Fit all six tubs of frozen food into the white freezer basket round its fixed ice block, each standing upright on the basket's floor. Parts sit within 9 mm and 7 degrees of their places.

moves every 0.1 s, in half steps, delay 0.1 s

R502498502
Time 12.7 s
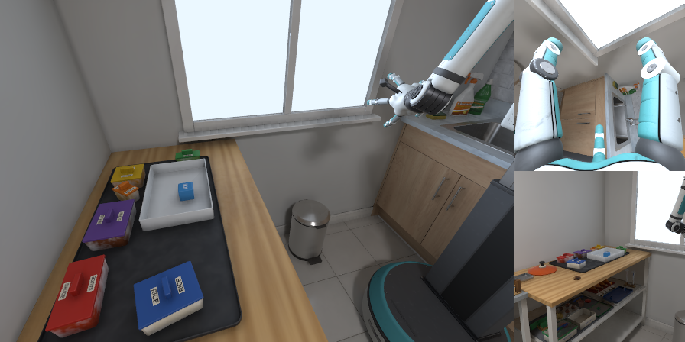C533 R629561461522530593597486481158t500410647i585472647m553573647r447573647l415472647e658450398

R502502500498500500500t500504500i496501500m498497500r502497500l504501500
R501506496496502503500t500507500i493502500m496494500r504494500l507502500
R500518488491506508500t500510500i491503500m494492500r506492500l509503500
R498532478484510513500t500510500i491503500m494492500r506492500l509503500
R496542468479514516500t500509500i490503500m494492500r506492500l510503500
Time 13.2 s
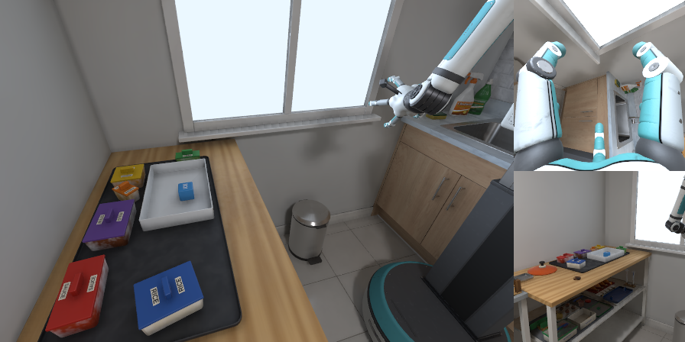C533 R628564459524535591597489479146t500419647i577475647m547565647r453565647l423475647e657450397

R491548461475516519500t500506500i490504500m494491500r506491500l510504500
R488550456473516521500t500505500i490504500m494491500r506491500l510504500
R485548452474516523500t500505500i490503500m494491500r506491500l510503500
R482546448474516523500t500506500i490503500m494491500r506491500l510503500
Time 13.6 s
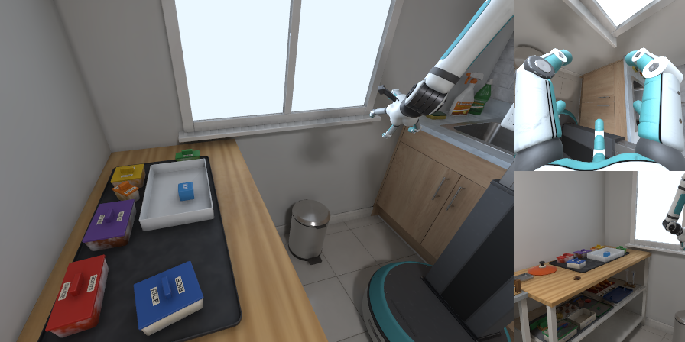C533 R626575449527554580595499469123t500428647i565479647m540555647r460555647l435479647e656451396

R478544447474518523500t500507500i489503500m493491500r507491500l511503500
R474540446474518523500t500508500i489503500m493491500r507491500l511503500
R471538444476516523500t500509500i489504500m493491500r507491500l511504500
R467534443476516523500t500509500i495502500m497496500r503496500l505502500
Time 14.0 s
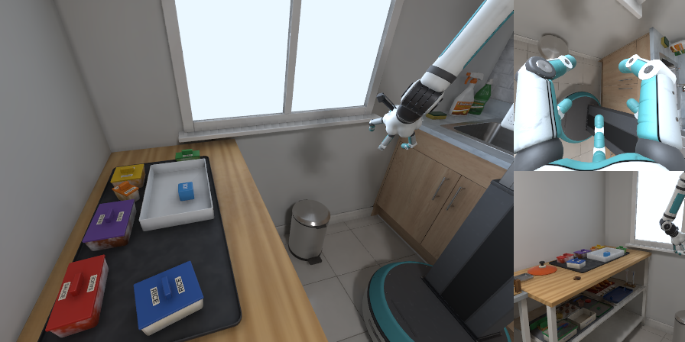C533 R620585437525572565589508456099t500437647i552483647m532544647r468544647l448483647e655452394

R465532443476518523500t500509500i495502500m497496500r503496500l505502500
R463528444476518525500t500509500
R461526442476518525500t500505500
R456522441476518525500t500505500
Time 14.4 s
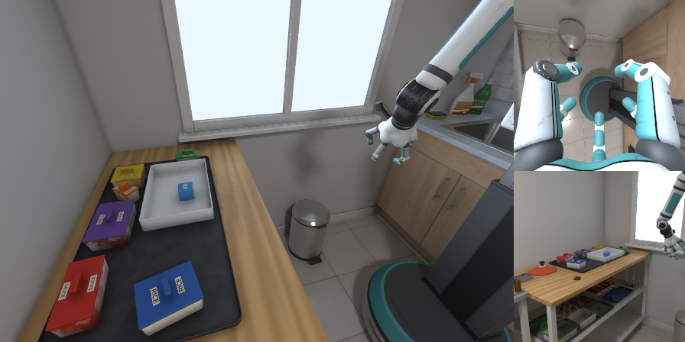C533 R611593424519586548581515443084t500448647i547485647m529540647r471540647l453485647e654453393

R454518439476518525500t500504499i493502499m496494499r504494499l507502499
R453514442476518525500t500502500i499500500m499499500r501499500l501500500
R449510442478518524500t500501500
R447508443478520524500i503499500l497499500
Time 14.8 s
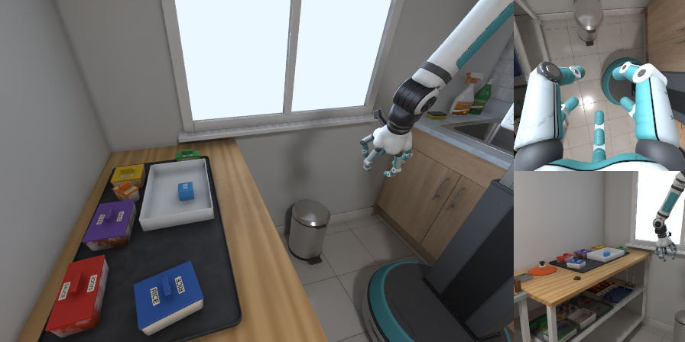C533 R600597410507595531569518430077t500452647i543486647m527537647r473537647l457486647e653454391

R447504445478520524500
R445500447478520524500
R443496447478518524500
R442492450478520524500
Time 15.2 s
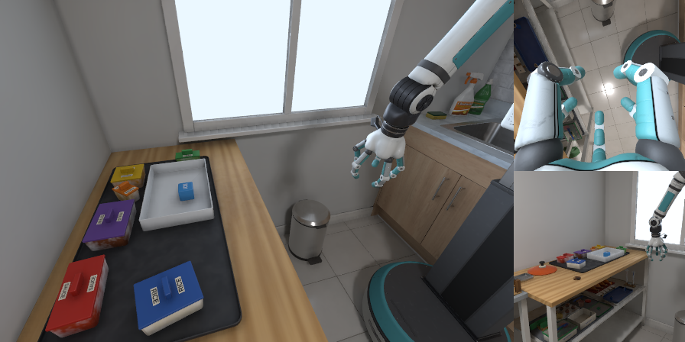C533 R587598397494598516554517418079t500452647i546485647m528538647r472538647l454485647e652455390

R442490452480520524500
R440486452480520526500
R439482454480520526500
R444480460480520524500
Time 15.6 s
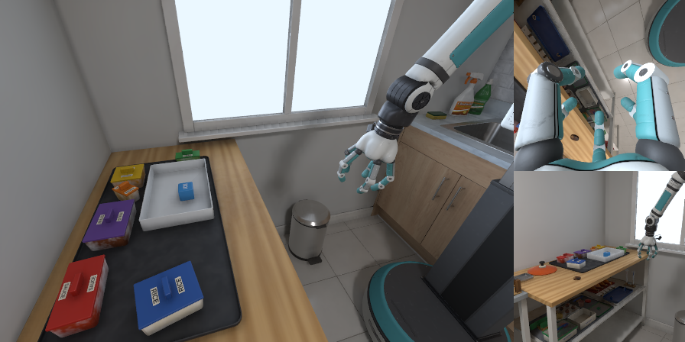C533 R573596386477597504538513408079t500452647i546485647m528538647r472538647l454485647e651455388

R447480467482518522500
R461484477486514515500
R479488486494508509500
R493494495497504505500
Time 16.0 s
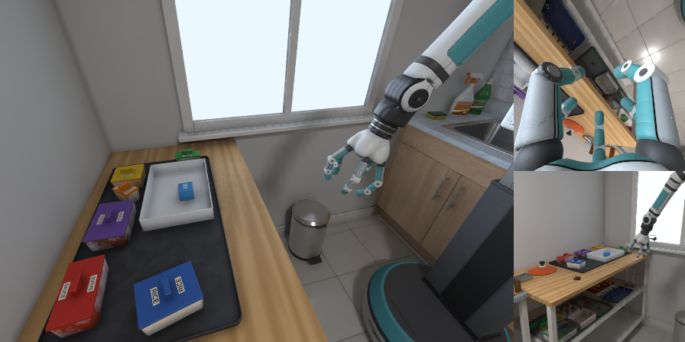C533 R562592379464593497525506403079t500452647i546485647m528538647r472538647l454485647e651456387

R500496500
hold
hold
hold
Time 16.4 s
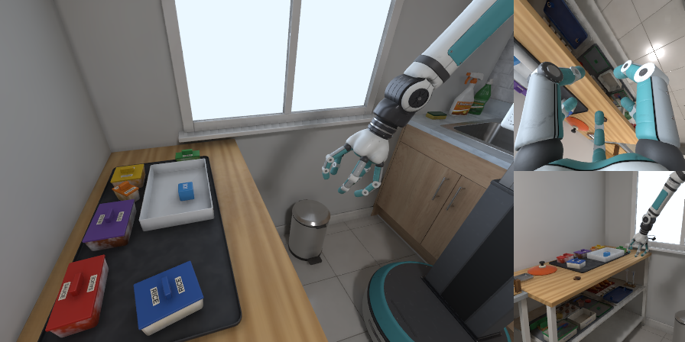C533 R562592378463593497524506403079t500452647i546485647m528538647r472538647l454485647e651456387

hold
hold
R503498504
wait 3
R502502502
R502516502e500518500
R502534502e500538500
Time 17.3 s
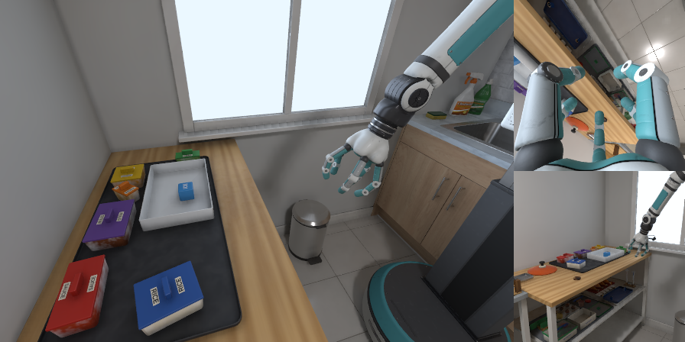C533 R562593379463593497524506403079t500452647i546485647m528538647r472538647l454485647e651457387

R502546502e498548500
R502548502e496548499
R502546502e496546499
R502536502e502540500
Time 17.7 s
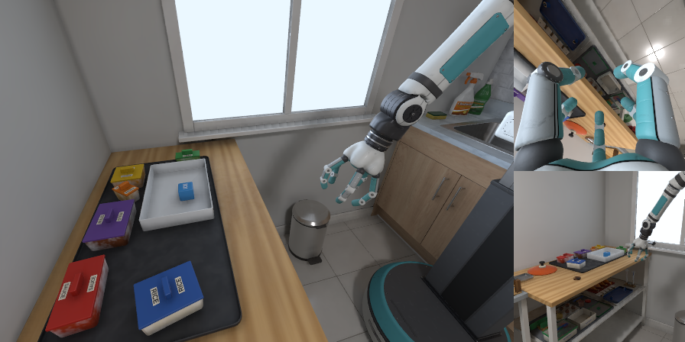C533 R562603379463593497524506403079t500452647i546485647m528538647r472538647l454485647e650467387

R502518502e506526501
hold
hold
hold
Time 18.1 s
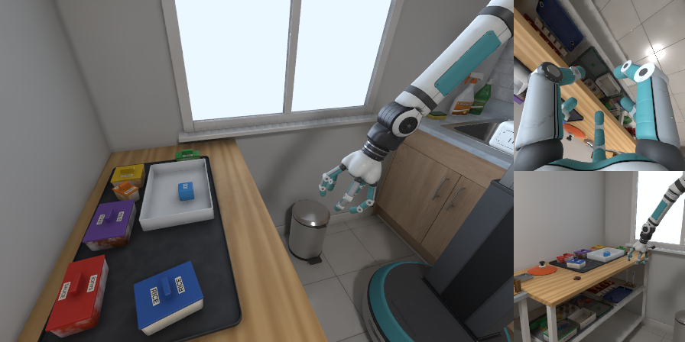C533 R562607379463593497524506403079t500452647i546485647m528538647r472538647l454485647e651471387

hold
hold
B501500500
B505499500
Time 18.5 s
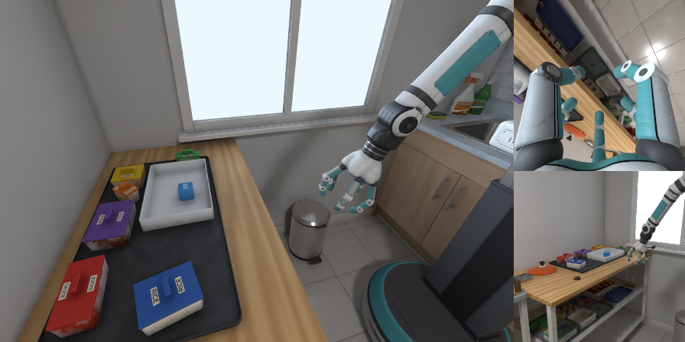C533 R562607379463593497524506403079t500452647i546485647m528538647r472538647l454485647e651471387

B509497500
B514495500
B519493500
B524492500
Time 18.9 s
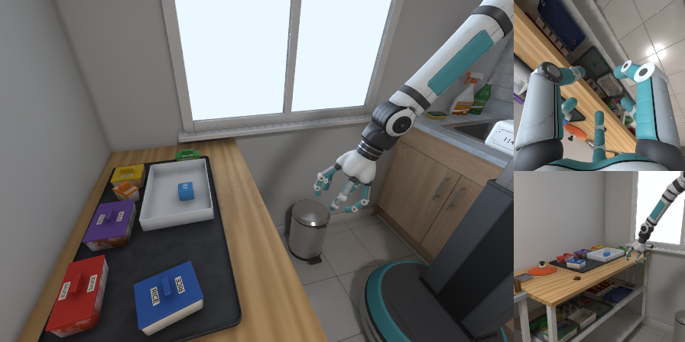C533 R556607379463593497524506403079t500452647i546485647m528538647r472538647l454485647e645471387

B527491501
B531490501
B535489500
R500498502 B538488500
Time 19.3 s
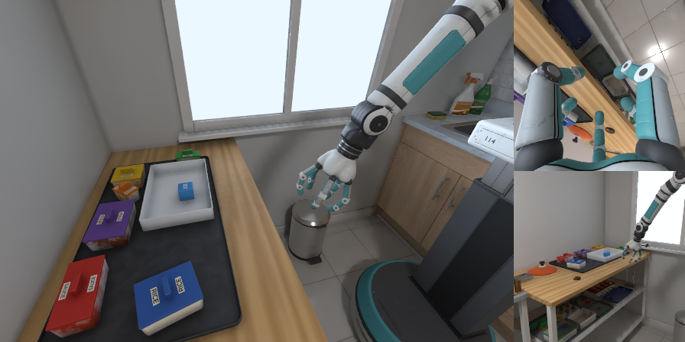C533 R542607380463593497524506403079t500452647i546485647m528538647r472538647l454485647e631471389

B541486500
B544485501
B547485501
B549484500
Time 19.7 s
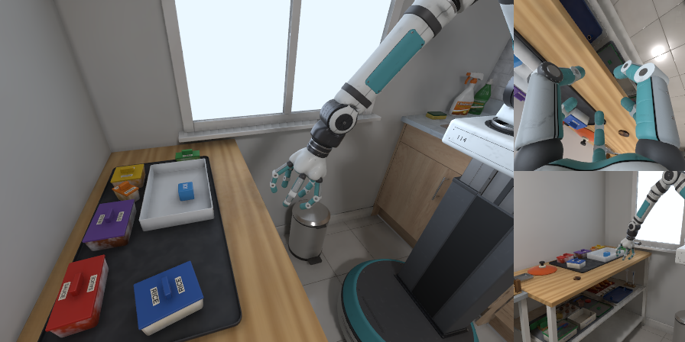C533 R522607382463593497524506403079t500452647i546485647m528538647r472538647l454485647e611471390

B550483500
B552483501
B553483501
B553483500
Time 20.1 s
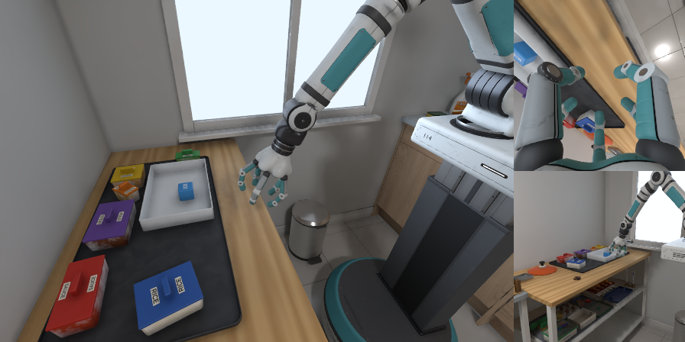C533 R498607384463593497524506403079t500452647i546485647m528538647r472538647l454485647e587471393

B553483500
B553483501
B553483501
B551483500
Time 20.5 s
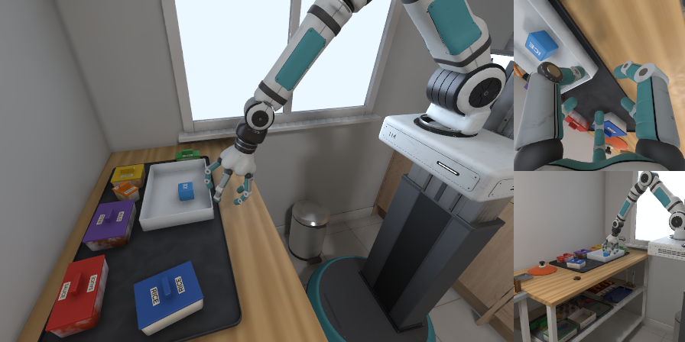C533 R474607386463593496524506403079t500452647i546485647m528538647r472538647l454485647e563471395

B550483500
B548484501
B545485501
B542486500
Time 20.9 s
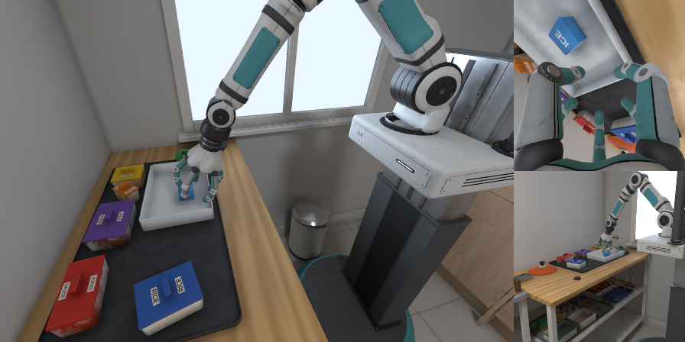C533 R452607388463593496524506403079t500452647i546485647m528538647r472538647l454485647e541471397

B540487500
B537488500
B533489501
B529491501
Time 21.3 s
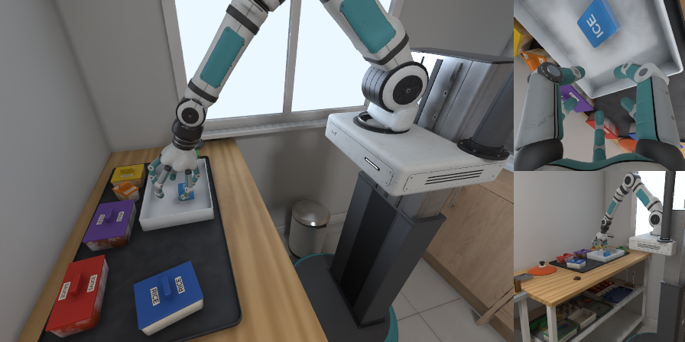C533 R435607390463593496525506403079t500452647i546485647m528538647r472538647l454485647e524471399

B525492500
B520493500
B516495500
B512496500
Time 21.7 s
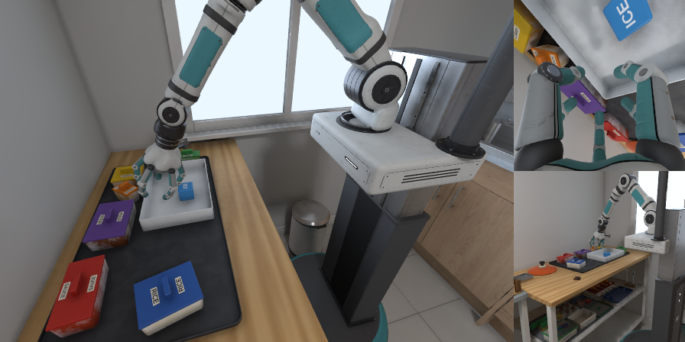C533 R425607390463593496525506403079t500452647i546485647m528538647r472538647l454485647e515471399

B507498500
hold
hold
hold
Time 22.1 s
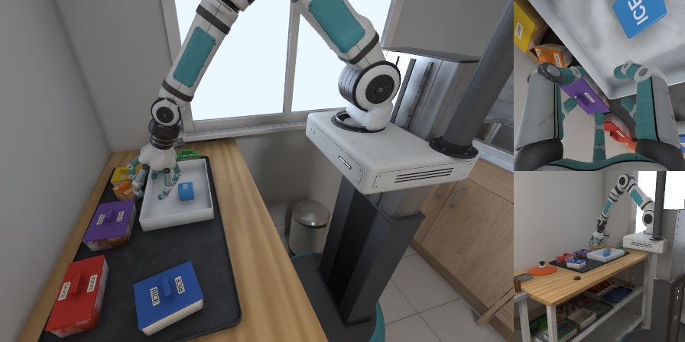C533 R424607390463593496525506403079t500452647i546485647m528538647r472538647l454485647e513470399

hold
Rt500501500m499499500r501499500
R495500497500500498500t500504500i496501500m497496500r503496500l504501500
R486500490501500494500t500505500i495502500m497495500r503495500l505502500
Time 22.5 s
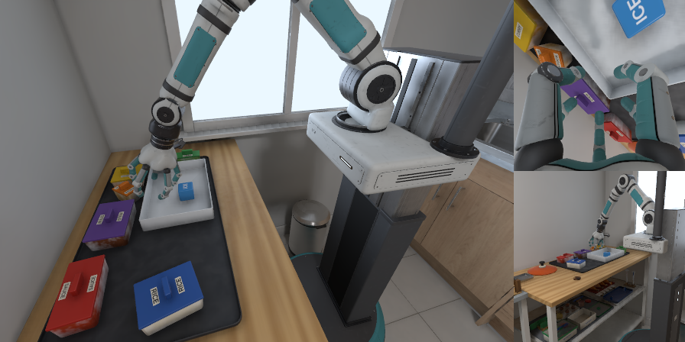C533 R423607390463593496525506403076t500453647i545485647m527537647r473537647l455485647e512471399

R463504474501500486500t500505500
R442510460502500477500t500502499m498497499r502498499
R432512454503500475500t500507498i491503498m494492497r506492497l509503498
R434510453502500475500t500501500i499500500m499500500r501499500l501500500
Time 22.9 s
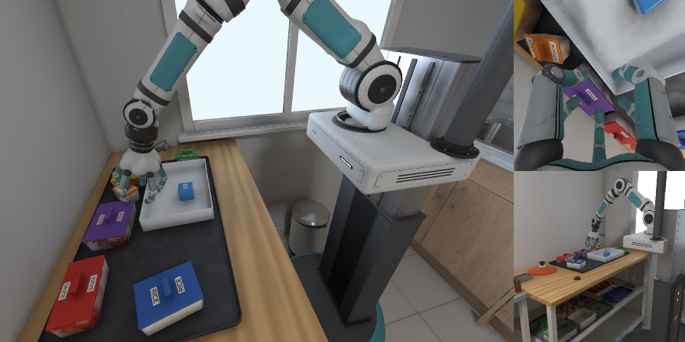C533 R412609382478597498525504403064t500459646i540487646m523531646r477532646l460487646e503482395

R441508458502500477500i499500500m501502500r499502500l501500500
R448506463502500479500i502499501m503504501r497504501l498499501
R453506468501500482500
R458506473499500486500
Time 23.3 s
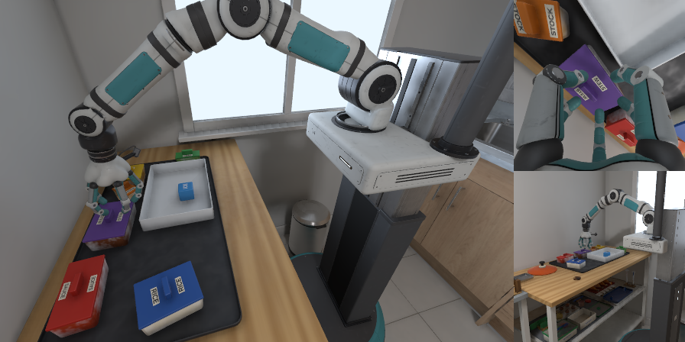C533 R401611374495600499525501403066t500459647i539487647m524533646r476533646l461487647e493501391

R472504481500500490500
R486500490
R495496497500500498500
hold
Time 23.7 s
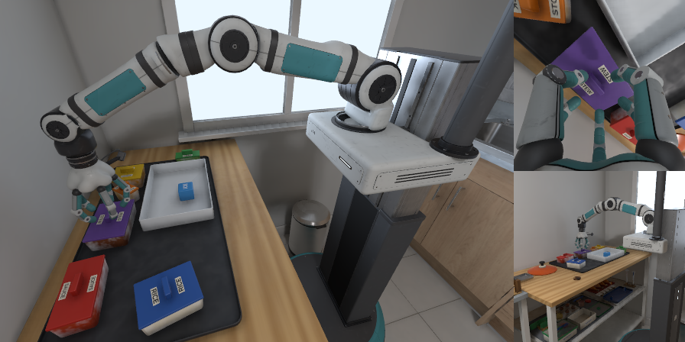C533 R396612371500600500525500403066t500459647i539487647m524533646r476533646l461487647e490512389

hold
hold
R500506502t500503500i497501500m499498500r501498500l503501500
R498514502t500505500i495502500m497497500r502497500l505502500
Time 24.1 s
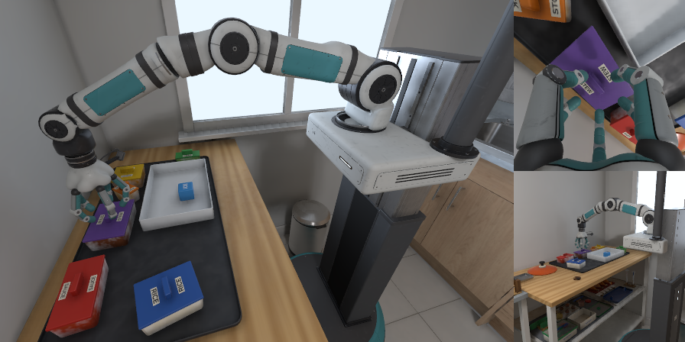C533 R396613371500600500526500403066t500459647i539487647m524533646r476533646l461487647e490513389

R498522502t500505500i495502500m497497500r503497500l505502500
R498524502t500505500i495502500m497497500r503497500l505502500
R501522504t500505500i495502500m498496500r502497500l505502500
R503516504t500501500i495502500m498496500r502496500l505502500
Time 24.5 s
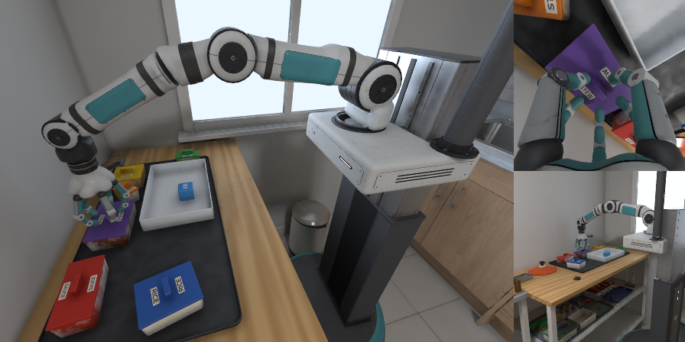C533 R396618371500600500526500403055t500465647i533490647m521529646r479530646l467490647e489517389

R502508502t500499500i495502500m498496500r502496500l505502500
R502504500i495501500m497497501r502497501l505501500
Ri495501500m497497501r503497501l505501500
Ri495501500m497496500r503496500l505501500
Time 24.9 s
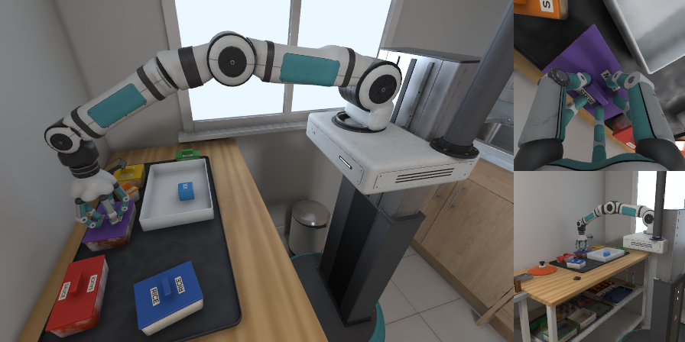C533 R395620371500600500526500403050t500464647i527491647m518525647r481526647l473491647e489518389

Ri495502500m497495500r504495500l505502500
Ri495502500m497495500r504495500l505502500
Ri495502500m497495500r503495500l506502500
Ri494502500m496495500r504495500l506502500
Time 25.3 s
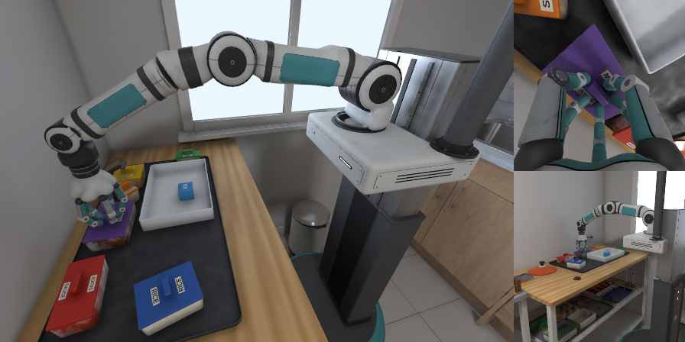C533 R395620371500600500526500403041t500464647i521493647m515520647r485520647l479493647e489518389

Ri494502500m496495500r504495500l506502500
Ri494502499m499499499r504495499l506502499
Ri494502499r501499499l506502499
Ri494502500l506502500
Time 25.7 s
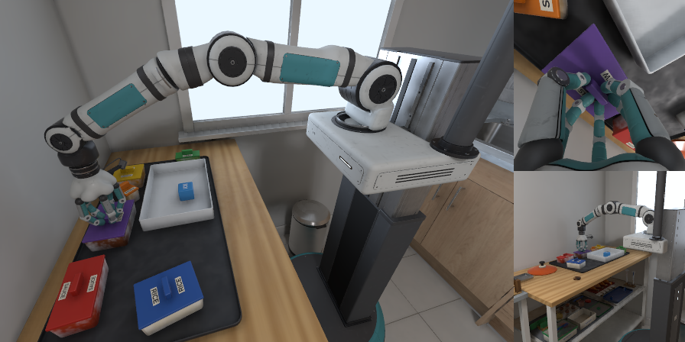C533 R395620371500600500526500403037t500464647i515495647m514518647r488516647l486495647e489518389

Ri497501500
Rt500501499i498500499r501499499l501500499
Rt500507498i491502494m494493496r506492496l508502494
Rt500513495i483505489m489486491r511486491l516505489
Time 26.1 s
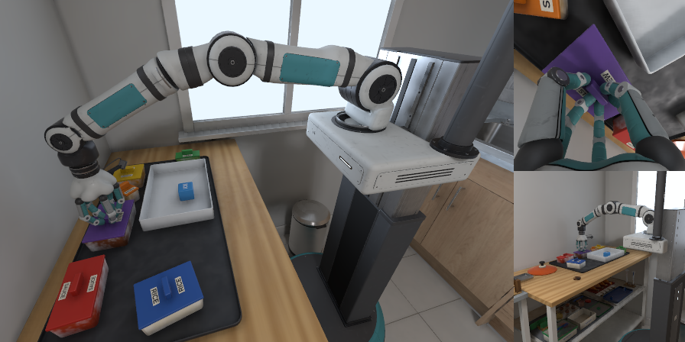C533 R395620371500600500525500403035t500465646i513496647m514517646r487515646l488496647e489518389

Rt500516494i478506485m486483488r514483488l521506486
Rm487488491r513488490
Rt500511495i479503486m488492492l520502487
Ri480502487m487493493r513490491
R502494502r514490491l520501488
R502492502i479501487r514491491
hold
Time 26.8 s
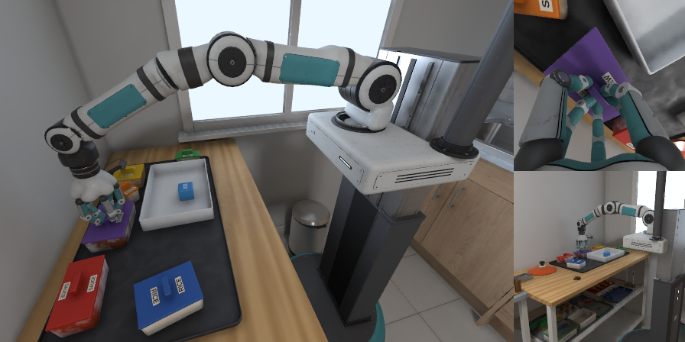C533 R395620371500600500526499403025t500470645i512498646m512511644r489510645l489498646e489518389

Ri479500487m486494492l520501487
hold
hold
Ri478499487m485494493r515492491l521500487
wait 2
R502490502m484495493r516492491l521499487
R502484502
R502468502i478498486m484495492r517493491
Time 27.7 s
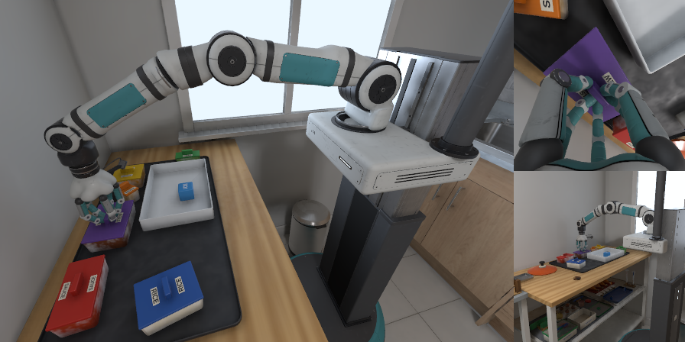C533 R395619371500600500526500403025t500470645i512498646m512512645r489510645l489497646e489517389

R505450503
R505432505
R510426508i477498486m483496492l521499487
R524436520
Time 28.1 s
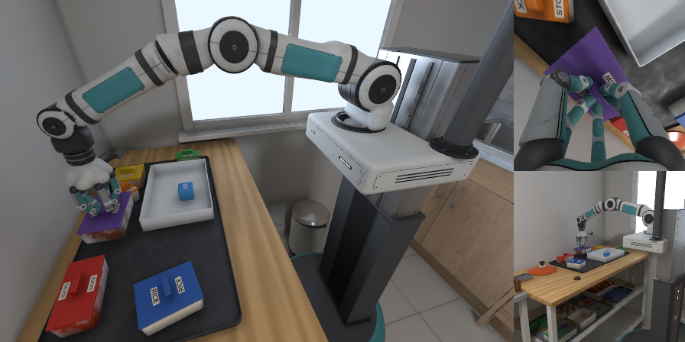C533 R396607371500600500526500403025t500470645i512497646m512512645r489510645l489497646e491508390

R543452535
R560468550i477497486m482496492r518494490
R572482558
R577492563m482497492l522498486
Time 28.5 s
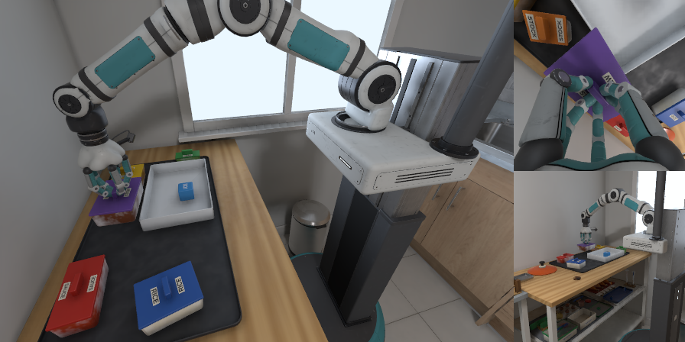C533 R408600381500600499525500403025t500470645i512497646m512512645r489510645l489497646e498490394

R576496561500498500500
R567502555
R557504544r519495490l522498486
R536502530
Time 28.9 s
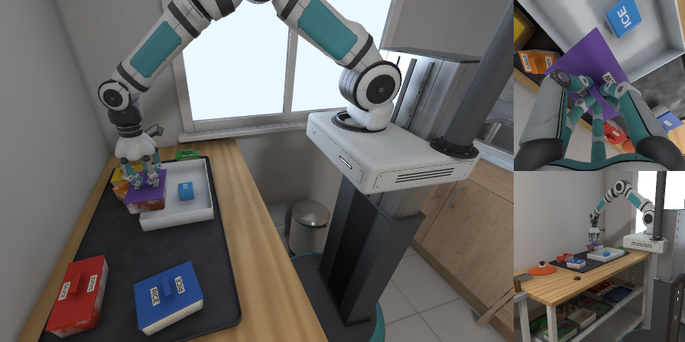C533 R422602392499600499526499404025t500470645i512497646m512512645r489510645l489496646e505479400

R519500515i477496485m481497492r520495490
hold
hold
hold
